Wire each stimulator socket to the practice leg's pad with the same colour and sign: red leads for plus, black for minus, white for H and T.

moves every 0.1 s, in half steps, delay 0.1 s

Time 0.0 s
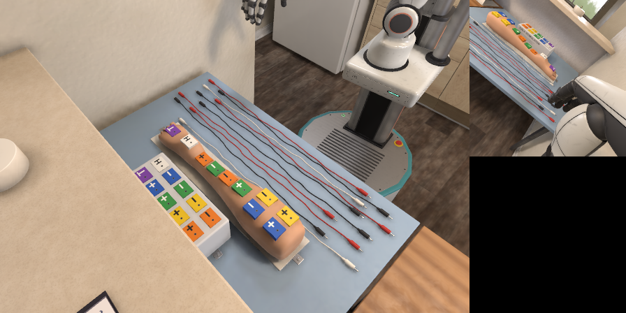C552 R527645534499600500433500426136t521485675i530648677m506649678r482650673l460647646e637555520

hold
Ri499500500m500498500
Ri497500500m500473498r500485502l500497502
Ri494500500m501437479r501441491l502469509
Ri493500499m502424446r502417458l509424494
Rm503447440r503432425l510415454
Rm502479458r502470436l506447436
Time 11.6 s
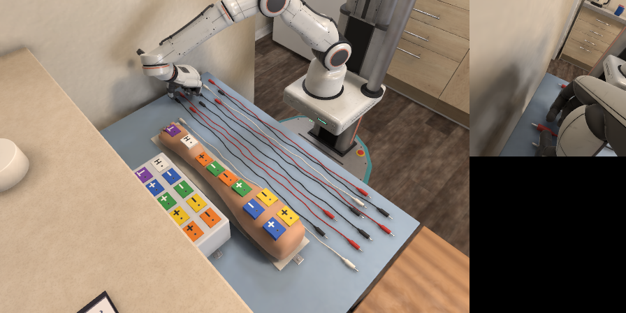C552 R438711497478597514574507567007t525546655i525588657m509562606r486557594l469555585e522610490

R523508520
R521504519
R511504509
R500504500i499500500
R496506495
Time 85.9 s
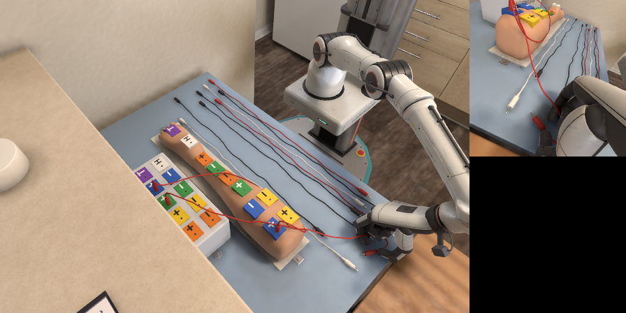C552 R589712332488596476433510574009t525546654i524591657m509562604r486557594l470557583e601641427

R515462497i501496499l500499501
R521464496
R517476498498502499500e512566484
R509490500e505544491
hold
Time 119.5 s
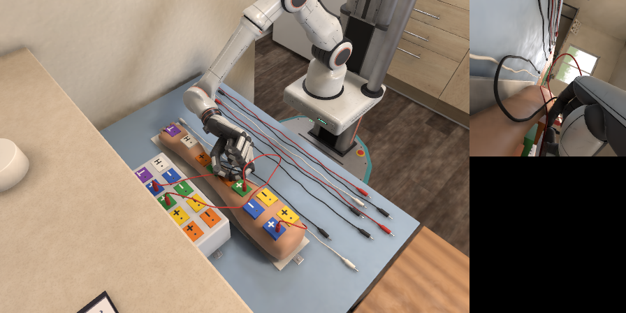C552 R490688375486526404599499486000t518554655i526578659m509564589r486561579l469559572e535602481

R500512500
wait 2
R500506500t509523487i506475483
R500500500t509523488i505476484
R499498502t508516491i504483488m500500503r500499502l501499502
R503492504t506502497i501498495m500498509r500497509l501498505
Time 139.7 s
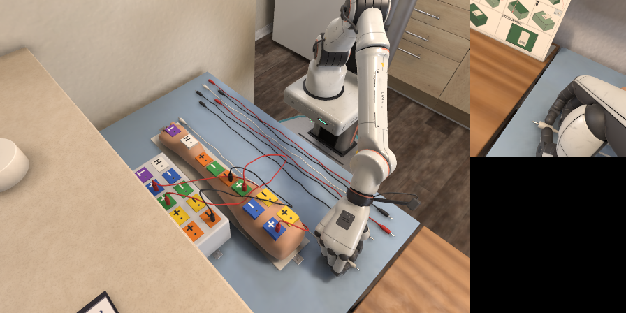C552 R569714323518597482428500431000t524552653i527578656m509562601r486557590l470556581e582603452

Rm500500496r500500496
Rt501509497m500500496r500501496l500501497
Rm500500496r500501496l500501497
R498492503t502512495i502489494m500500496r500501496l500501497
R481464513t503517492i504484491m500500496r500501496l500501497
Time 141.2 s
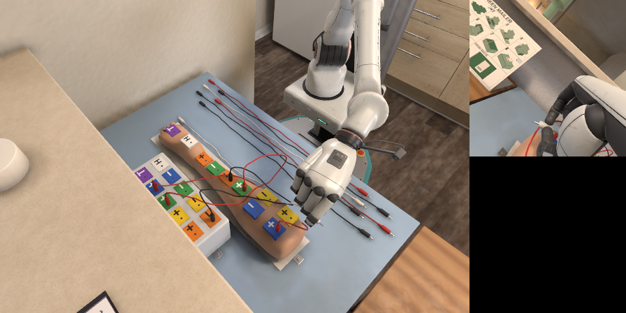C552 R537670337463588470453454424000t524553654i526578656m509564589r486560580l469559572e581588477

R421426534492492543500
R418430536493494542500
R415432537494494543500
R412438538496494544500
R407442539497494542500
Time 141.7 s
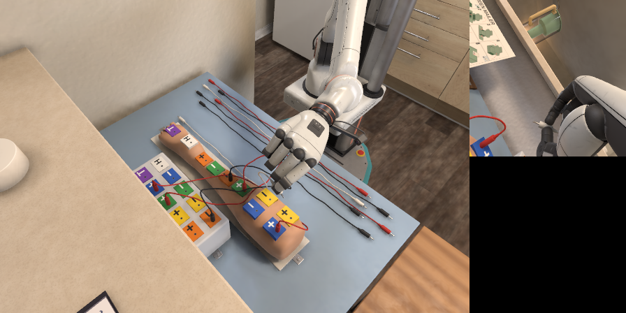C552 R513649345434564461482436425000t524553654i526578656m509564589r486560580l469559572e580584488

R404446540499494538500
R401450541501494539500
R399454542502494538500
R396460542504494537500
R390466544508494534500
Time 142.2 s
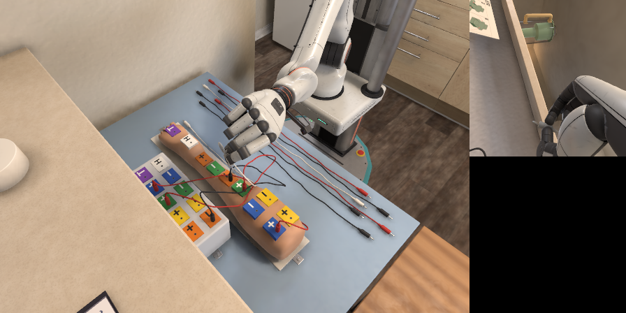C552 R486634355418538457510435425000t524553654i526578656m509564589r486560580l469559572e576584493

R389474543511492534500
R387484546515492531500
R387494546517492530500
R388508545521490528500
R390522544526488524500
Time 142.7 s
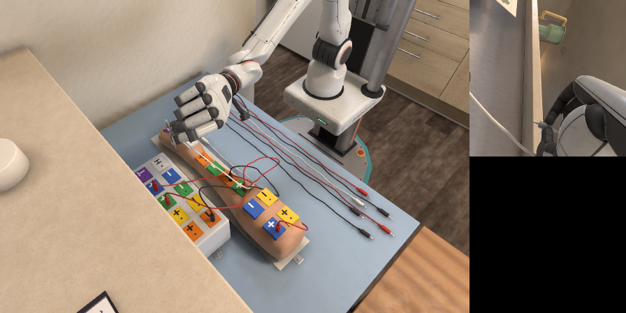C552 R455629366414518453534453419000t524553654i526578656m509564589r486560580l469559572e566586491

R396538542529486521500
R404556540533484519500
R420576533536482513500
R438588525537482512500
R461590517533484507500
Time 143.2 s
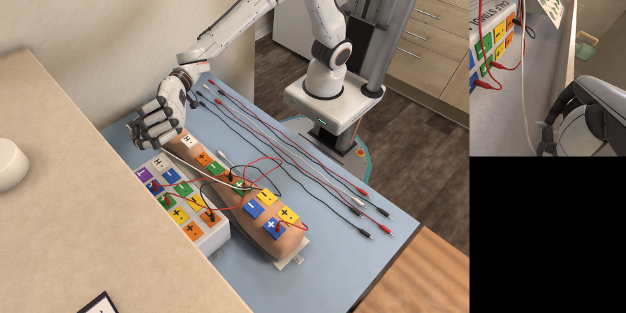C552 R430644375418519445553485416000t524553654i526578656m509564589r486560580l469559572e548593487

R481582510526486503500
R495548504515492502500
hold
hold
hold
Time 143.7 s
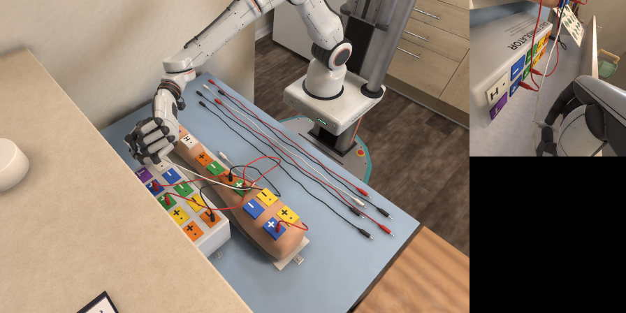C552 R426659376422525442560500420000t524553654i526578656m509564589r486560580l469559572e539598485

hold
R502498501
R503498499
hold
R502498501
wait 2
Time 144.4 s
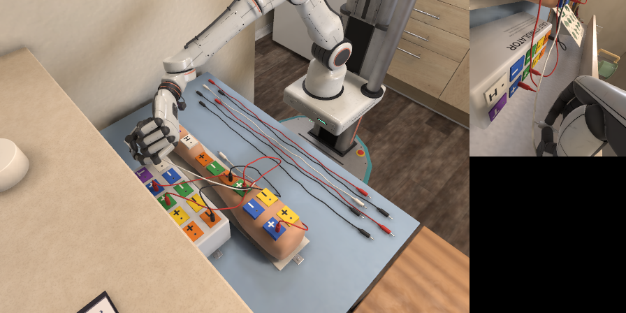C552 R426659376422526442560500420000t524553654i526578656m509564589r486560580l469559572e539598485

R505540498497500494500
R509580496496500491500
R506584497497500494500
R503552499
R503530502
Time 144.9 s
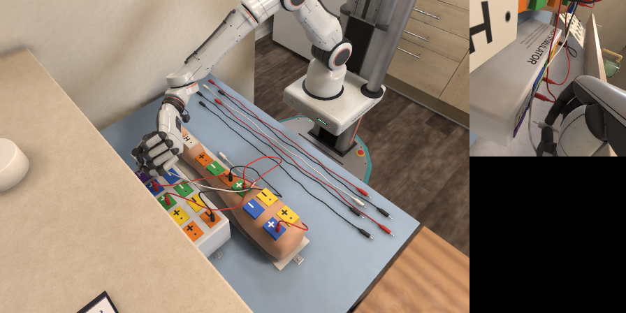C552 R427673375424528442559496420000t524553654i526578656m509564589r486560580l469559572e535602482

R503518502
R501510503
R501508503
R502504501501500498500
R502502501
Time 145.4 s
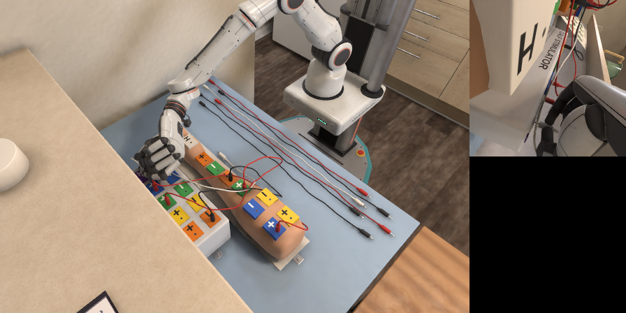C552 R427677375424528442560496420000t524553654i526578656m509564589r486560580l469559572e533603481

hold
hold
R501504503
R501506503
hold
hold
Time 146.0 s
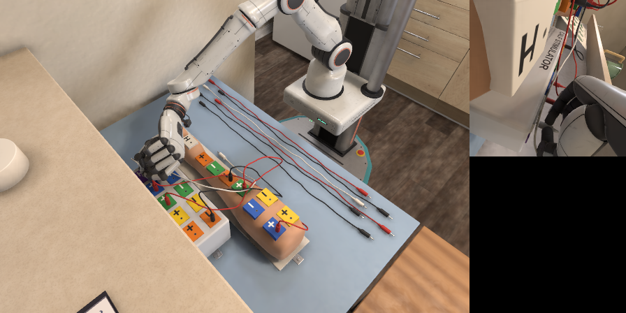C552 R427677375424528442560495420000t524553654i526578656m509564589r486560580l469559572e533604481

R502506501t503522488i504479487r500501499
R502508501i505478487
R501510503t504523488i505478486
R501512503i504477486
R501512503i505477486
R502516501
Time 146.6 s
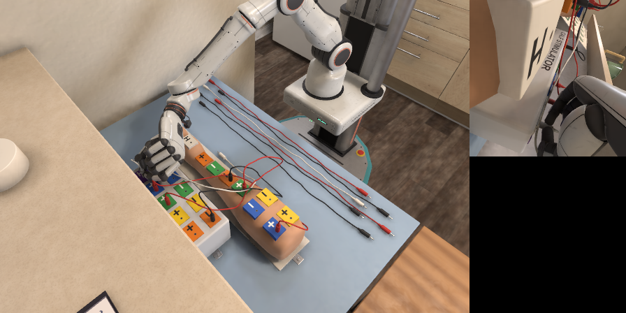C552 R427678375424528442560495420000t524554654i526578656m509564589r486561579l469559572e533604481

R501520503
R503522504
R503524504
R501524503
hold
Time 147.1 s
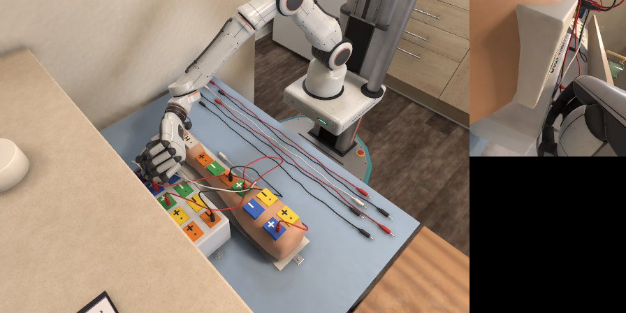C552 R427680375424528442560495420000t523554654i526578657m509564589r486561579l469559572e532605481

hold
R501512503
R501506503t505521489i505478487
R501502503t504515492i503485491m500500503r500499502l501499502
R503496506t503502498i501499497m500499506r500499506l501498505
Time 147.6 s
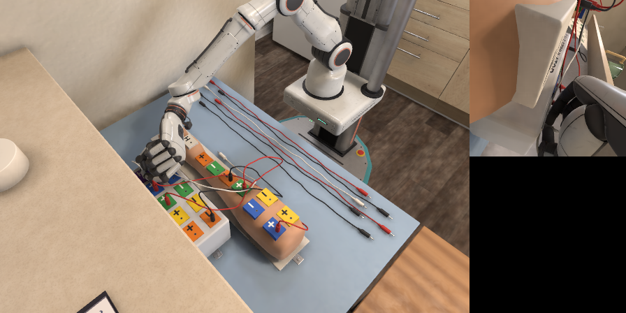C552 R427680375424529442560495420000t523554654i526578657m509564589r486561579l469559572e532605481

R519474520t501493501i499508500m500496511r500495510l502496508
R541450537t501492501i499509500m499498512r500497511l501497509
R562440558502490501500t500492501i499508501r500499507
R573454571506482497500t500497500i499503500m499501505r500500503
R573476578511476492500r500500502l500500502
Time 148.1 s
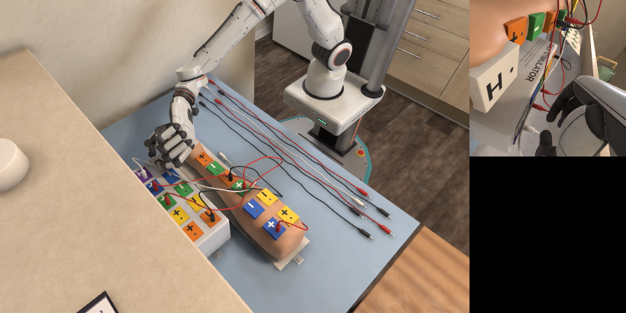C552 R437671384426529439563496423008t525546655i525588657m509561604r486557592l470555583e540597487

R574490581515470490500i500499500
R573504582521468487500i500499500
R573516582525468484500
R570530579529468482500
R565544571534468480500
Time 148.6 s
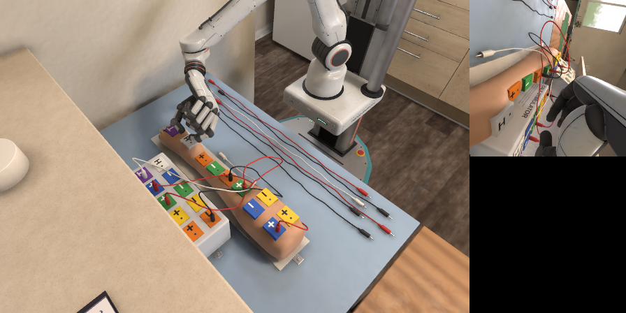C552 R459672405449547428581500442008t524545655i525588657m508561605r486557594l469555585e549590497

R557556562539466480500
R549570555541464480500
R538582542544462479500
R527586529545464482500
R516584516537470487500
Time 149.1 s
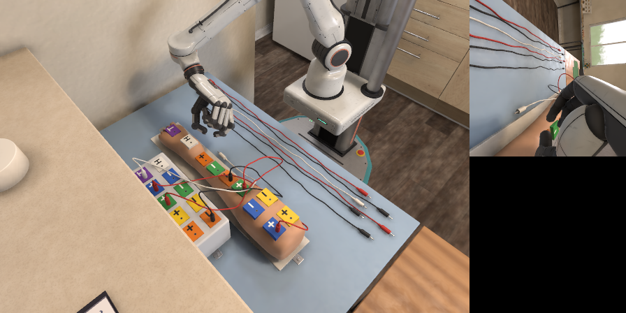C552 R474692420481577439596501472008t524545655i525588657m508561605r486557594l469555585e543593496

R508576509526478491500
R504544505514490496500
hold
R502496501
hold
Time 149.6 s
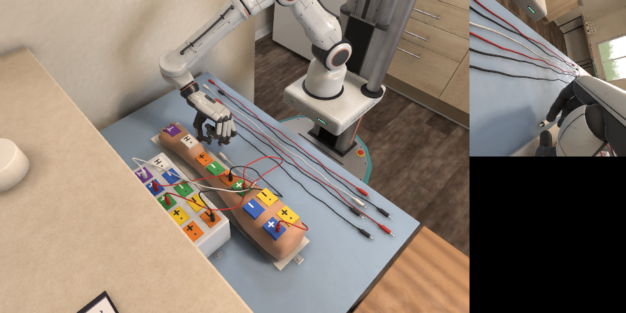C552 R476705423493586450599499485008t524545655i525588657m508561605r486557594l469555585e533601489

R505500496
R520502477
R537504454499500502500
R547504441
R545506445
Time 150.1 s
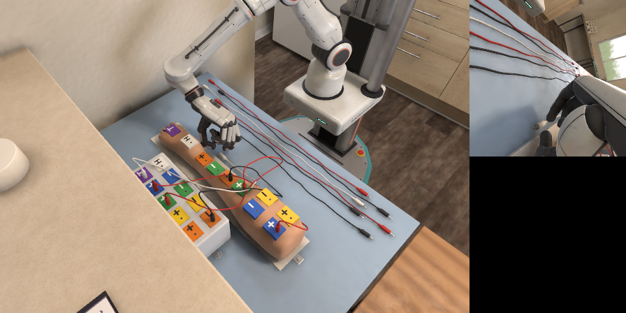C552 R481706416492586450599500484008t524545655i525588657m508561605r486557594l469555585e535600487

R528516467500498500500
R509526489
R500526500
R501518503
R504512505
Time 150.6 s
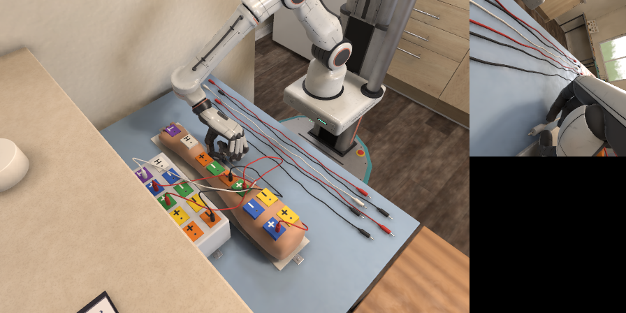C552 R486711410493587450599500485007t524547654i525588657m508561605r486557594l469555585e536601484

R506512506
R509512508500500500500t501498502
R510512510
R518510517t503498502
R526510524t504499502
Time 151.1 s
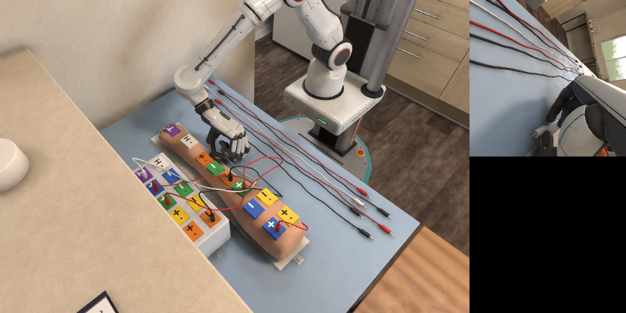C552 R487712411491586450599501485007t522546654i525587656m508561605r486557594l469555585e537600484

R531508527
R529508526t505500502
R518506517
R506498506t504501501
R500482500i500501501
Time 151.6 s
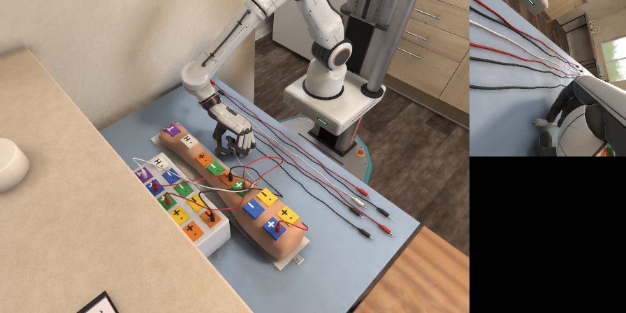C552 R492712415492586450599501485008t524545655i525587656m508561605r486557594l469555585e540597487

R499464497503498499500t503501500
R497464496517484503500t499501499
R498478495533468507500t498500499
R499488493540462511500t498500499
R501490494541460512500t498500500
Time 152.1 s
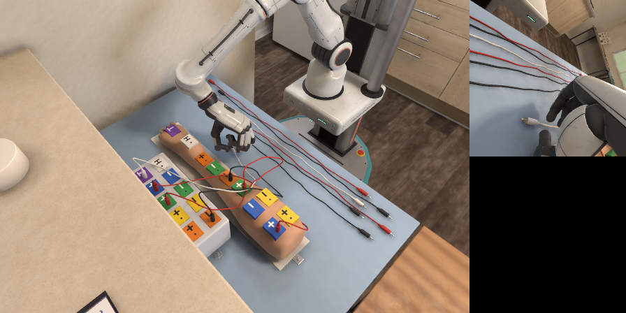C552 R492706415496593464600505501008t526546655i525588657m508561605r486557594l469555585e541598484

R503490495544460511500t499500500
R505492496542462510500
R505492496542460510500
R505492496544460511500
R505494496543460513500
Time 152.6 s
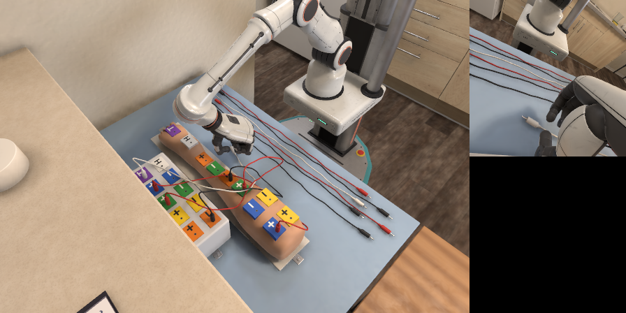C552 R492704416493600500591506541008t525546655i525588657m508562605r486557594l469555585e539606468

R506496497540464511500
R505496498524478507500
R502498501510492503500
hold
hold
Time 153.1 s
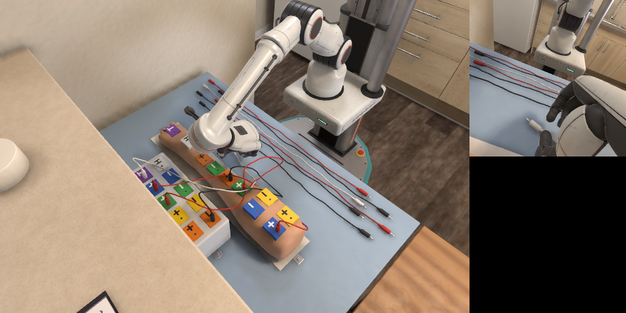C552 R492702416484597520579500561008t525546655i525588657m508562605r486557594l469555585e541614456

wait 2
R501500503
R500502504
hold
R501498503
hold
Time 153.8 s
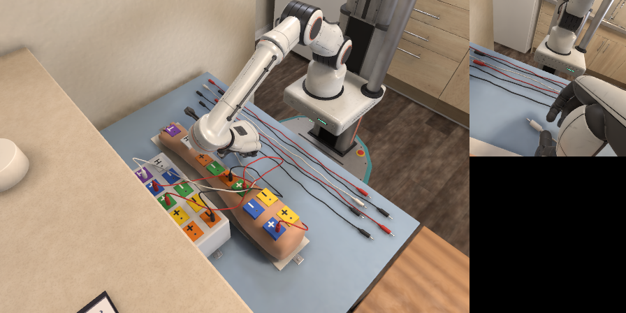C552 R492703417484597521580500560008t525546655i525588657m508562605r486557594l469555585e541614456

hold
R499508511498512499500
R497518521498524499500
R495522525500528500500
R496522523500526500500
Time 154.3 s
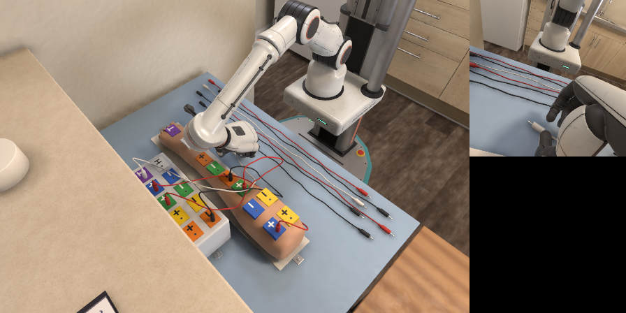C552 R492706419487597522586500551008t525546655i525588657m508562605r486557594l469555585e539614458

R500524516498518499500
R504526509498506499500
R505526503
R501524503
R499514502
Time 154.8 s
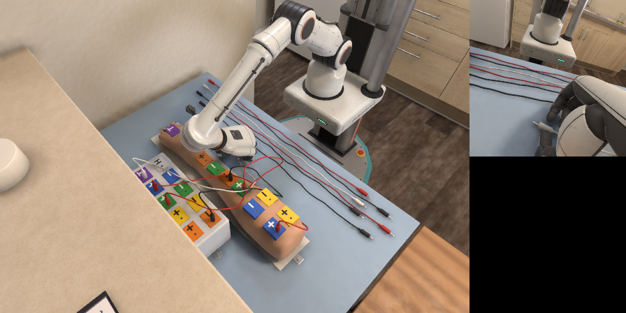C552 R492713422490597523591500542008t525546655i525588657m508562605r486557594l469555585e537615459

Rt500502500i500497500
Rt500504501i500496501
Ri500496501
Ri500496501
Rt499502501i500496501
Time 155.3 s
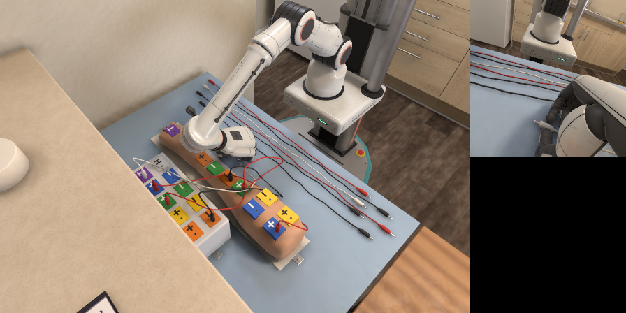C552 R492713422489597523591500542002t525550654i526584656m508561605r486557594l469555585e536615459

Ri500496501
Rt499502501i500496501
Rt500498500i499500500
Rt500502498i500497498m500500499r500500498l501501498
Rt500506497i501494497m501500496r500500496l501501496
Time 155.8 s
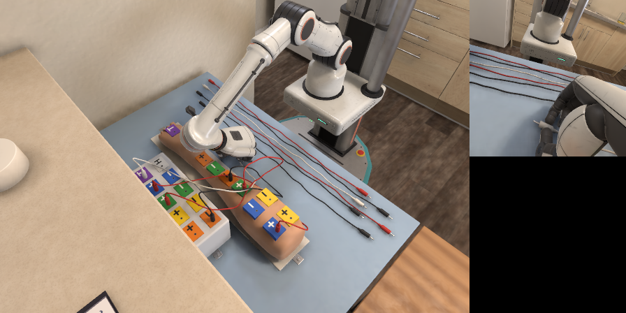C552 R492713422489597523591500542000t525550654i526580656m508561605r486557594l469555585e536615459

Rt501509497i502492497m500500495r500500496
Rm500500495r500500496l501501496
Rt500509497i501492497m500500495r500500496l501501496
Rm500500496r500500496
Rm500500496r500501496l500501497
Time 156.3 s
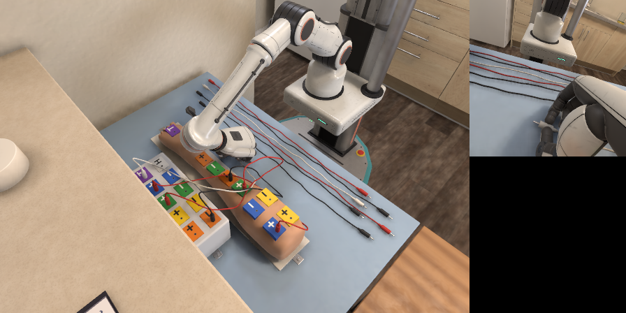C552 R492713422489597523591500542000t525552653i526579655m509562597r486557587l470557578e536615459

R503498499t501511496i502490496m500500496r500501496l500501497
R506466494498502499500t502516493i503485492m500500496r500501496l500501497
R511430488492506498500t502517492m500501496r499501497l500501497
R509408492472516496500m500501497r499501497
R505406498455526491500t502518492i503483491m500502498r499502498l500501498
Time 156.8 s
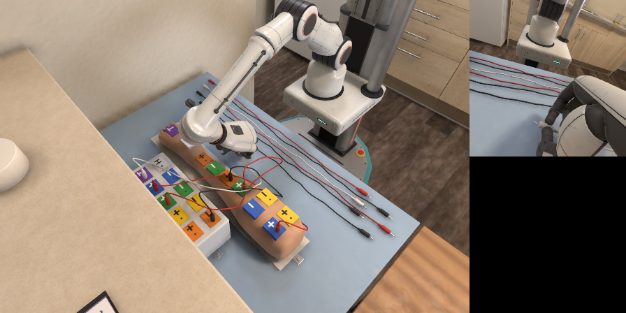C552 R494704419491598518592501539000t525553653i526578656m509562591r486558582l469559574e538613460

R504402505446532490500m500502498
R506402506443534491500t503518491m500501499r500502499
R508402507444534494500r500502499
R507400508443536495500
R508398509444536498500
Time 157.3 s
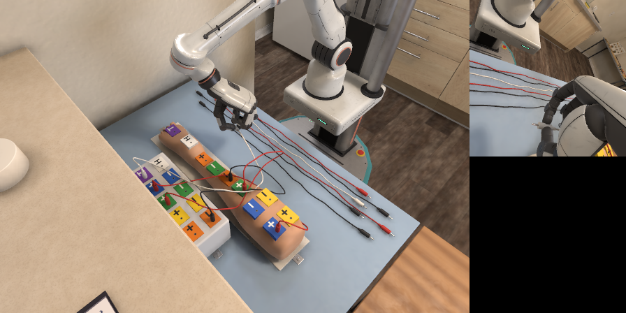C552 R496678417495595470600507507000t524553655i531577656m509564589r486561580l469559572e548594483

R510398510444536501500
R512398511447536505500
R514396512447536509500t504519490i498484490
R516396512447536512500
R519396511448536514500
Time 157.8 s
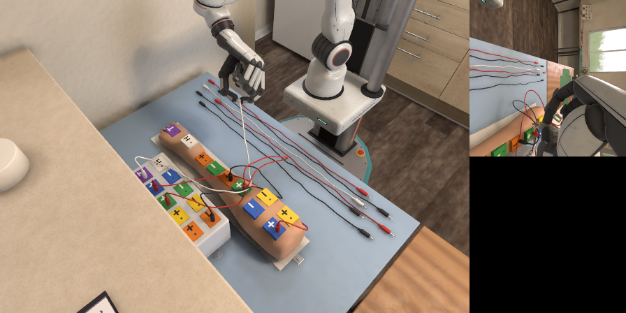C552 R498649417474569432595505469000t524553654i531577656m509564589r486561579l469559572e573583504

R521394512450536520500
R523394513452534524500t505519490
R527402517461528520500
R527418517472520514500
R517452510483510509500
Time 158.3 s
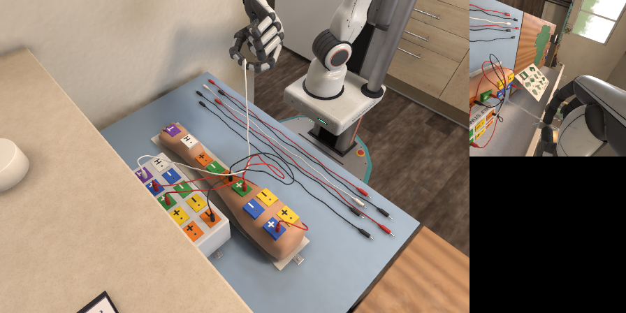C552 R502620420443531424580501440000t525553655i531578656m509564589r486561579l469559572e607585516

hold
R497500501t506519490i499483490
hold
hold
hold
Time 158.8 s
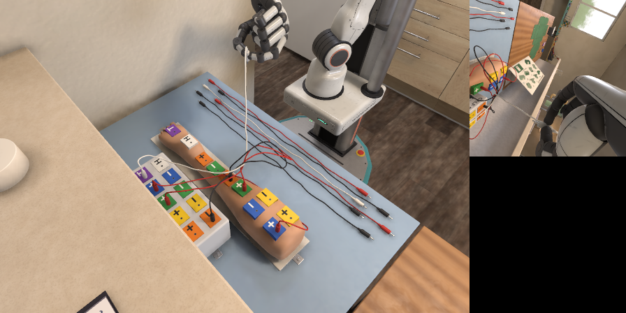C552 R503616421440525424578500438000t526553655i528578657m509564589r486561579l469559572e613587517

hold
hold
hold
hold
hold
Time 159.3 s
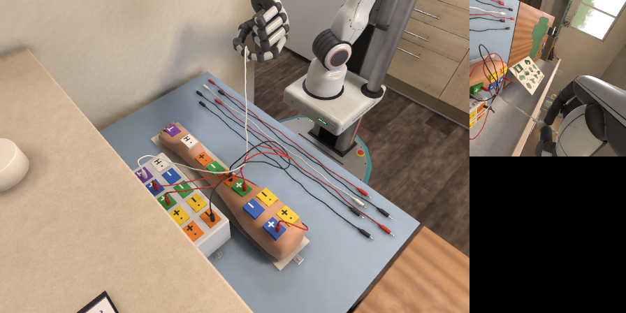C552 R503616421440525424578500438000t527553655i528578657m509564589r486561579l469559572e613587517

hold
hold
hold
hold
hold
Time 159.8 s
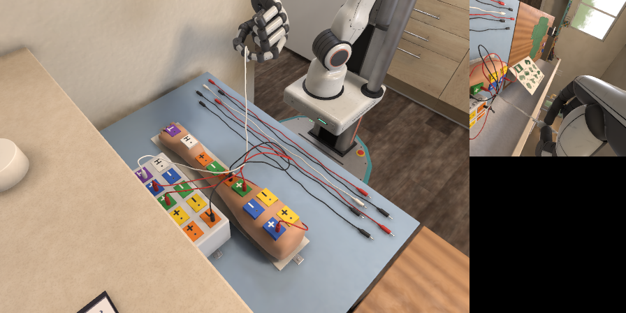C552 R503616421440525424578500438000t527553655i528578657m509564589r486561579l469559572e613587517

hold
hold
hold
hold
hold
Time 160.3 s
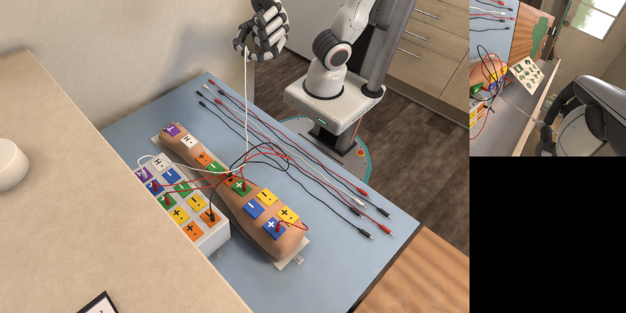C552 R503616421440525424578500438000t527553655i528578657m509564589r486561579l469559572e613587517

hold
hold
R491534516
R482570531
R471594539500498500500
R464602544
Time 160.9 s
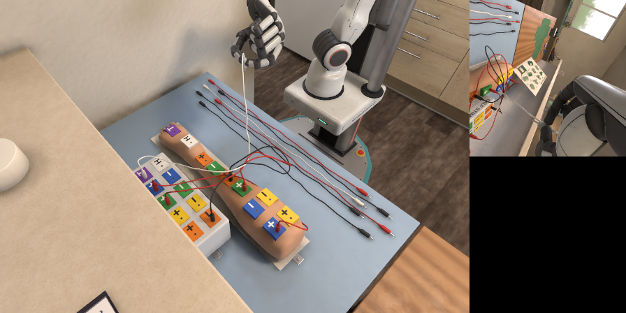C552 R501625425440525424579500438000t527553655i528578657m509564589r486561579l469559572e612586515

R454602545
R447602546
R436598544
R426592541
R417580533
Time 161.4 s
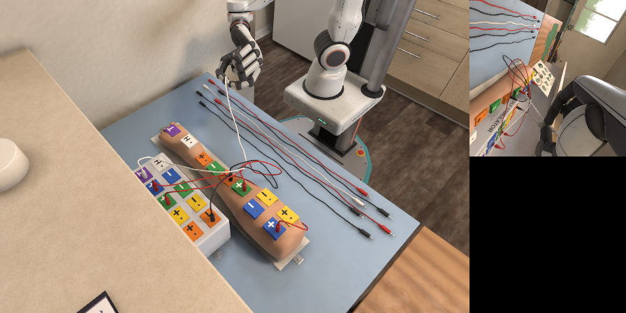C552 R486652437441524423579500439000t527553655i528578657m509564589r486561579l469559572e591582510

R408570524504502497500
R396560513
R391548498
R390532479
R394518463
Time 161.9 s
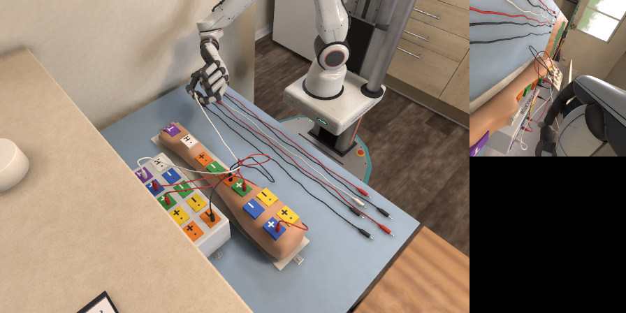C552 R460669440441526423579499439000t527553655i528578657m509564589r486561579l469559572e556586509

R407506450
R424498448
R458494465
hold
R503492499
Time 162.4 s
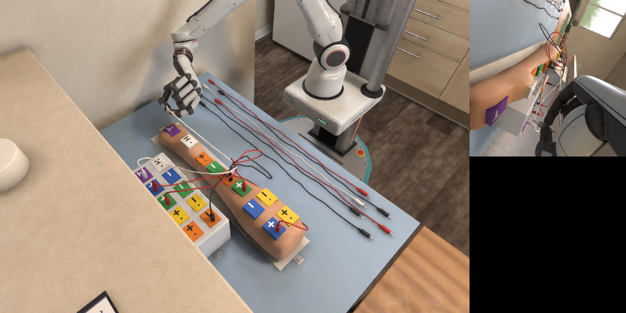C552 R440671430441527424579499439000t527553655i528578657m509564589r486561579l469559572e538595506

Rt504515492i501487493m500500499
Rt503511494i500492495m500501498r499501498l500501499
Rt502509496i500494497
R500496500m501500500r500501499
R501496498m500499501l501499501
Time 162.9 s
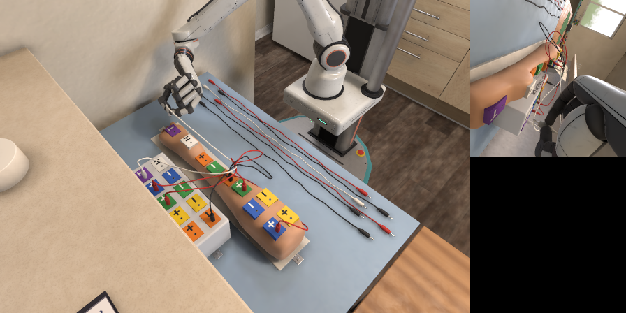C552 R440671429440526424579500438000t527553654i526579657m509565587r485562578l468561571e539594505

hold
hold
hold
R503538504502500505500
R504576505503500511500
R504578505t502510495i502491495r500500501
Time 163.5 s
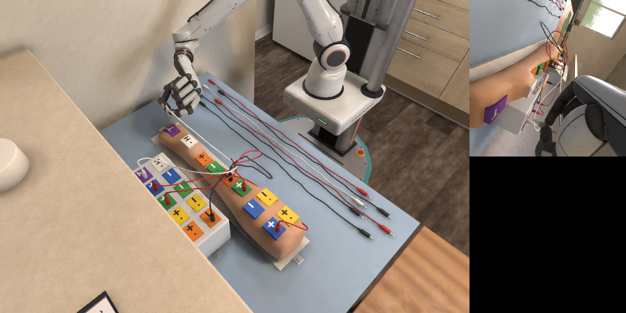C552 R440673429440526424579501438000t527553655i526579657m509564588r486562579l469560572e538595505

R503554502501500503500t502512494i502489494m500500501
R502530501t502514493i503487493
R502516501t502510495i502491495m500501500r499500499
R503510502t501508496i501493496m500500499
R503508502i500492496
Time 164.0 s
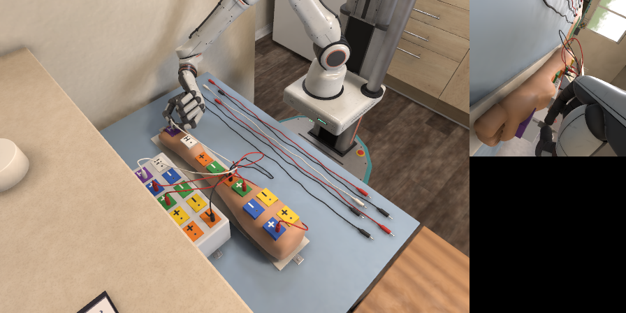C552 R440687430439524424579505438000t527553654i527579657m509564589r486562579l469559572e532599505

R502504501
Rt503510495i502490495m500500501
Rt503512494i502489494
Rt503514493i503487493
Rt503516491i503484491
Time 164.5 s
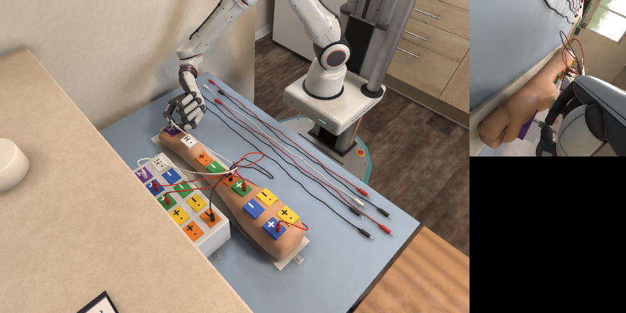C552 R441688430439524424579505438000t526553654i526579657m509564589r485561579l469559572e531599505

R502496501t504518490i504483490
R502490501
R502488501t503519490i504482490
Rt502515492i503486492m500500499
Rt502511495i502490495m500501498r500501499l500501499
